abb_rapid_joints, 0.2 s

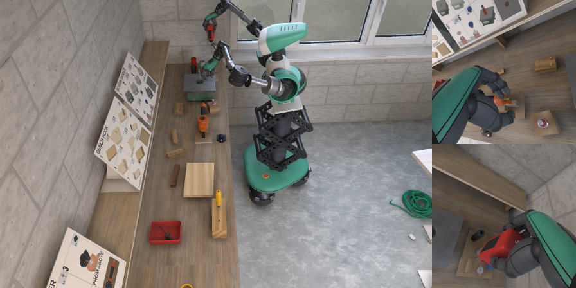R joints 132 76 -78 101 81 -103 37, 459 -413 1214, 0 -1 -100, 95 -31 1, 35, tips 18 21 124, 21 72 126, 4 71 125, -12 67 121, -28 68 109. L joints 123 12 -92 96 78 -101 105, 488 -41 1067, 0 -1 -100, -91 -42 1, 28, tips 15 -25 124, 24 -68 125, 7 -69 125, -10 -40 66, -21 -39 60. Torso joints 214. Base. Camera 494 1861 2256, -1 -73 -69, -100 4 -3
T_ROB_R: MoveAbsJ [131.9,76.3,-78.0,100.5,80.5,-103.2,36.5], vmax, fine, tool0;
T_ROB_R: g_MoveTo 35.4;
T_ROB_R: Set_thumb [18.3,20.9,124.3];
T_ROB_R: Set_index [20.7,71.8,125.6];
T_ROB_R: Set_middle [3.9,70.9,124.8];
T_ROB_R: Set_ring [-12.4,67.5,121.1];
T_ROB_R: Set_little [-28.0,68.3,109.1];
T_ROB_L: MoveAbsJ [123.1,12.1,-91.9,95.7,78.3,-101.3,104.8], vmax, fine, tool0;
T_ROB_L: g_MoveTo 28.2;
T_ROB_L: Set_thumb [14.8,-25.2,124.1];
T_ROB_L: Set_index [23.9,-68.3,125.0];
T_ROB_L: Set_middle [6.8,-68.6,124.8];
T_ROB_L: Set_ring [-9.8,-40.2,66.1];
T_ROB_L: Set_little [-20.9,-39.4,59.7];
Set_torso [213.7];
Set_base [0.0,0.0,0.0];

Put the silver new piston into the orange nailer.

T_ROB_R: MoveAbsJ [132.0,76.2,-77.9,100.4,80.5,-103.3,36.4], vmax, fine, tool0;
T_ROB_R: g_MoveTo 20.6;
T_ROB_R: Set_thumb [19.7,61.9,108.3];
T_ROB_R: Set_index [20.0,48.3,118.4];
T_ROB_R: Set_middle [4.3,58.1,120.0];
T_ROB_R: Set_ring [-11.8,62.2,119.4];
T_ROB_R: Set_little [-27.9,68.2,109.1];
T_ROB_L: MoveAbsJ [119.8,12.4,-94.2,98.3,75.2,-99.4,107.7], vmax, fine, tool0;
T_ROB_L: g_MoveTo 28.1;
T_ROB_L: Set_thumb [14.8,-25.3,124.1];
T_ROB_L: Set_ring [-9.9,-40.5,65.5];
T_ROB_L: Set_little [-21.4,-39.4,59.0];
Set_base [0.0,0.2,0.0];
